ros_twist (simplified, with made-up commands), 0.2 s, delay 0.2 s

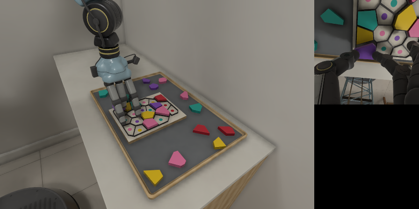R 603 45 79, 0 0 -100, 16 -99 0, 28, tips 0 -28 176, 30 95 176, 0 23 179, -30 101 174. Camera 508 -448 444, 37 70 -62, 89 -45 2

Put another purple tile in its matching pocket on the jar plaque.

twist: {linear: {x: -0.003, y: 0.003, z: -0.005}, angular: {x: 0.00, y: 0.00, z: 0.00}}
gripper: {position: 0.013}
thumb: {thumb_x: 0.000, thumb_y: 0.000, thumb_z: 0.000}
index: {index_x: 0.000, index_y: 0.000, index_z: 0.000}
middle: {middle_x: 0.000, middle_y: 0.000, middle_z: 0.000}
ring: {ring_x: 0.000, ring_y: 0.000, ring_z: 0.000}
